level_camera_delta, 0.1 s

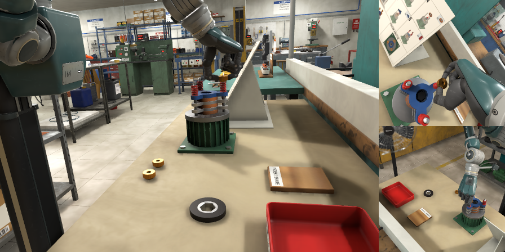R 82 94 705, -1 100 1, 94 1 35, 12, tips 19 28 107, 18 64 108, 6 45 63, -10 43 56, -22 42 51. Base. Camera 264, -2 28 96, 100 7 0

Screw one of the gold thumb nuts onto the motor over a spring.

R501500498498536499488t498504498i500495498m500500500r500500500l501499501 B500500500
